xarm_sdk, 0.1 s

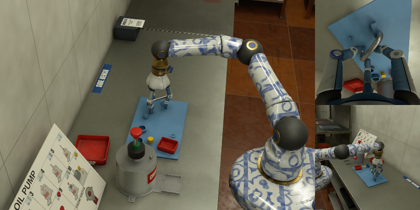R 545 -233 66, 4 3 -100, -59 81 0, 34, tips 0 -25 147, 22 12 147, -22 13 146. Base. Camera 374 1039 1159, 10 -75 -65, -99 -15 2
arm.set_servo_cartesian([545.2, -233.2, 65.5, 179.9, 3.0, -143.8])
arm.set_gripper_position(204)
arm.move_thumb(0.0, -24.9, 146.8)
arm.move_index(21.8, 12.5, 146.8)
arm.move_middle(-21.8, 12.6, 146.4)
base.move(0.0, 0.0, 0.0)

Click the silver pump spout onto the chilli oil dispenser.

arm.set_servo_cartesian([545.0, -234.2, 68.2, 179.9, 3.0, -146.3])
arm.move_thumb(0.0, -24.6, 146.8)
arm.move_index(21.8, 12.6, 146.7)
arm.move_middle(-21.8, 12.8, 146.3)
base.move(-0.1, 0.1, 0.0)
